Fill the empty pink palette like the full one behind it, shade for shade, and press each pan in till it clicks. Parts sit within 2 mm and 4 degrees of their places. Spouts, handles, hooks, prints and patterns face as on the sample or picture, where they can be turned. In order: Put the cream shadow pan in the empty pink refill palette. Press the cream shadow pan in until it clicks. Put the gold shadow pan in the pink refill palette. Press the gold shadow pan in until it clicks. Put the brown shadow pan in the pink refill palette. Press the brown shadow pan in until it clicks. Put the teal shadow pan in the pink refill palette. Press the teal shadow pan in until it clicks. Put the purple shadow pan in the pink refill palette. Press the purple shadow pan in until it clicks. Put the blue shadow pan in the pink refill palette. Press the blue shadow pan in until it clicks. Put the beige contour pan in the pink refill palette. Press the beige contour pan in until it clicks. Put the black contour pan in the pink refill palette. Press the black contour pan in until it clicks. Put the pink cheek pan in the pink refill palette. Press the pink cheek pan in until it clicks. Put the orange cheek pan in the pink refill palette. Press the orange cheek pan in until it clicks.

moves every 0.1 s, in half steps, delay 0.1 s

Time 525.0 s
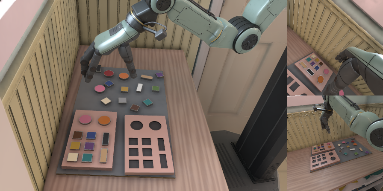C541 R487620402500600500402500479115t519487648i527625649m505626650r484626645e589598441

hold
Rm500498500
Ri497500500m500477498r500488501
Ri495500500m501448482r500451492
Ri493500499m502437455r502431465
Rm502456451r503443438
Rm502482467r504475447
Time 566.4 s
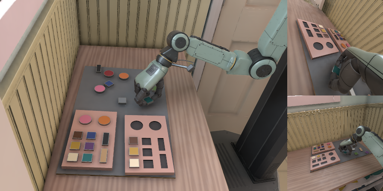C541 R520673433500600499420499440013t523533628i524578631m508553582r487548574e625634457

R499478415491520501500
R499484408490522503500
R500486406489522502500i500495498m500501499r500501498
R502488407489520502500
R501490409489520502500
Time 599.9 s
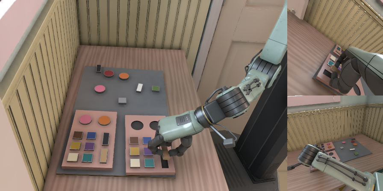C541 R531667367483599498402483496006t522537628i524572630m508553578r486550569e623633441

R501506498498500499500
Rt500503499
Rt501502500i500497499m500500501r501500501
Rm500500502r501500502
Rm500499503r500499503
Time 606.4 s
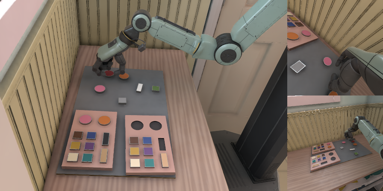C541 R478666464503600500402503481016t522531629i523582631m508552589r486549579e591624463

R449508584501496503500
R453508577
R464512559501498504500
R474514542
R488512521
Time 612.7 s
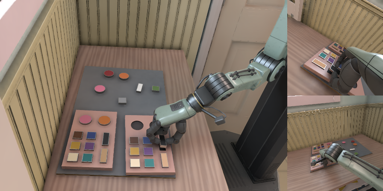C541 R530672382484597483402482490006t522537628i524571631m508553578r486550570e633635455

hold
R503500503t500501500i500497499
R503500503i500499500
Rt500499500i500501500
R501502504
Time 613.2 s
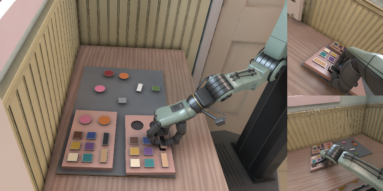C541 R531673383484597483402482490007t522537629i524572631m508553578r486551569e633635456

hold
Rt500499500i500501500
R500498500t500496500i500503500
Rt500495500i499505500
Rt500497500i499505500m500499503r500499503
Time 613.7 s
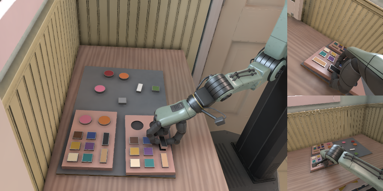C541 R531673383484597483402482490011t522534629i524574631m508553578r486551569e634635456

Rt500501500m500499507r500499506
Rr500498506
R498498499501500498500m500500505r500499504
R499490497505500491500m500500504r500499504
R503482499510500484500m500500504
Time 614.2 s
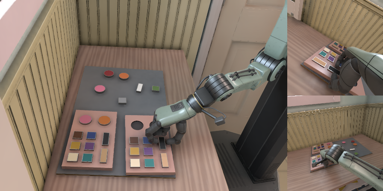C541 R531673383485597483402483490014t522533629i523579631m508552585r486549576e633635456

R514486503514502479500r500500503
R526496505518502474500
R522500504518500474500m500500501
R512504502516500478500
R506514500511500487500
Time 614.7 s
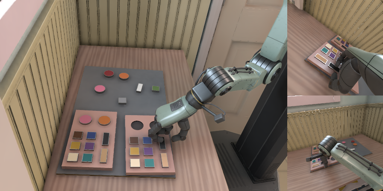C541 R536671384504600496401504490014t522533629i523579631m508552589r486549579e626634449

R503524499504500495500
R502528501
R504534501
R504532501
Ri499503504
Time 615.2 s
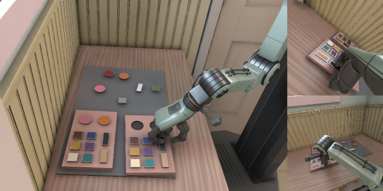C541 R536673385508600500401508491012t522533629i524577627m508552589r486549579e623633447

Ri499505506
R508528501i498506507
R508524501t501498500i498510507
R508502501t500494501i497515508
R502478505t500491502i497520507
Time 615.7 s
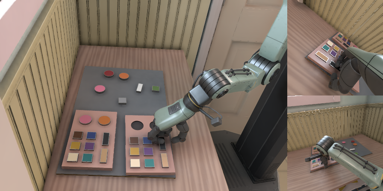C541 R536673385507600499401507491013t522533629i524577627m508552589r486549579e624634447

R479462522503508497500t499491502i496522506
R457456544501520498500i498511501
R440468561500528500500i500497498
R429486572501530503500i502492497
R427496574503532503500i501493498
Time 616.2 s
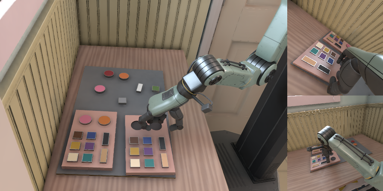C541 R528664393509600499400509504034t521522631i520598634m508552589r486549579e619633445

R429500574503534503500
R428500576503534503500
R428502576504532506500
R427502574504532506500
R427504574502532505500
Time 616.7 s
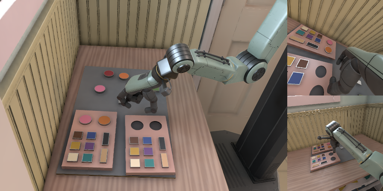C541 R508664415507600499406507534031t521522631i521591632m508552589r486549579e608630444

R427504574502532505500
R429506574502534505500
R429506574502534505500
R427508572502532505500
R430510570504530506500
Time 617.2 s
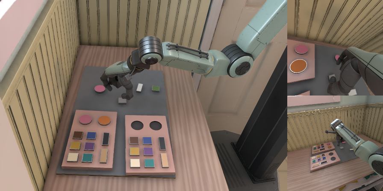C541 R488666435504600498422504562031t521522631i521591632m508552589r486549579e593625445

R436512564504528506500
R450516550503524503500
R464518534501516503500
R481514517501508503500
R494510504
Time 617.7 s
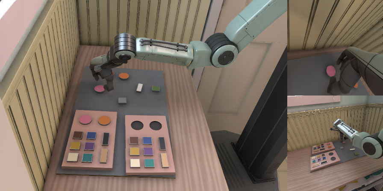C541 R472670451501600500439501579031t521522631i521591632m508552589r486549579e578616446

hold
hold
hold
hold
hold
R503512499
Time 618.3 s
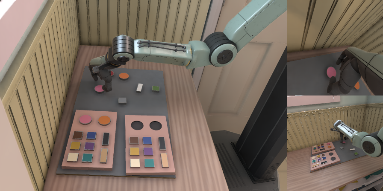C541 R471671452500600500440500580031t521522631i521591632m508552589r486549579e578616446

R503524499
R500528500
R500524500t501501498i501498498
R500518500t501504498i501495498
R500514500499500502500
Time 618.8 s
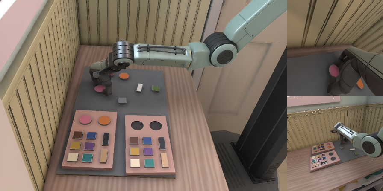C541 R472676451501600500440500580030t521522630i522590632m508552589r486549579e578616446

R500508500t500504500i500496500
Rt500502500i500495500
Rt500497501i500499500
Rt500499500i501498499m500500499r500500499
Rt500502500m500500496r500500496
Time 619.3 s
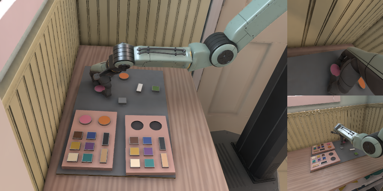C541 R472678452499600500440500580025t522525629i522585630m508552589r486549579e578616446

Rt500504499i500496499
R500500500m500500496r500500496
R500488500t500504499i500496500m500500496r500500497
R503472497500498500500m500500496r500501497
R515462482499492502500m500500496r500501497
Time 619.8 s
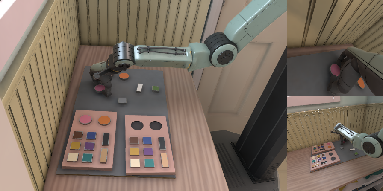C541 R472676451500600500439500580023t522526629i522584630m508552583r486549574e578617446

R530460464497486503500i501495499m500500497r500501497
R546466444495480502500
R555476430494474504500m500501498r500501498
R560484428494472504500
R560486428494472504500
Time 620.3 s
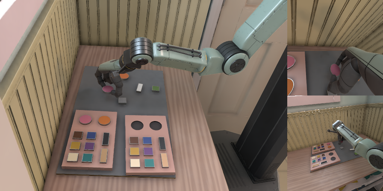C541 R483667438496600496426500567023t522526629i523584631m508553578r486550570e590623446

R559490425494472504500
R559494425494472504500
R561496426492472504500
R561498426492472504500
R557502429492472504500
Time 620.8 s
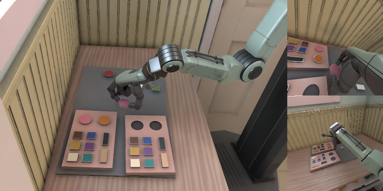C541 R499665417493599490411499545023t522526629i523584631m508553578r486551569e607630446

R551508435492474504500
R539514450495480502500
R527518465497486501500
R515516482
R504510495
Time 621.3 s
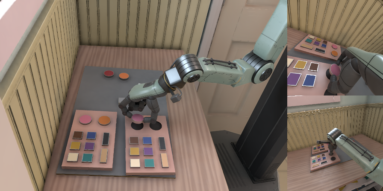C541 R511668403493599485404497528023t522526629i523584631m508553578r486551569e618633448

R499504502498500499500
hold
hold
R500500500
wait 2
R498510499499500502500
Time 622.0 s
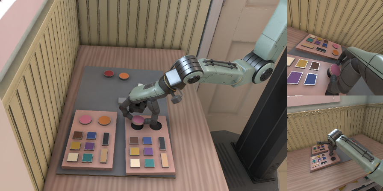C541 R511669403493598484404498528023t522526629i523584631m508553578r486551569e618633448

R498518499
R500520500497500501500
R498514499
R500512500
R500508500
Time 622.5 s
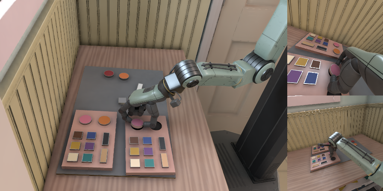C541 R510673403492598483404497528023t522526629i523584631m508553578r486551569e619633449

R501504503
R502500505t501502499i500496498
Rt500501500i500499500
R501498503t500499500i500501500
hold
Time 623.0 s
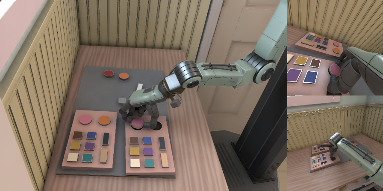C541 R510674403492598483404497528024t523526629i522585631m508553578r486551569e620633449

Rt499499500i500501500
Rt499499500
Rt499496500i500503500
Rt499496502i500504500
Rt500498501m500499503r500499503
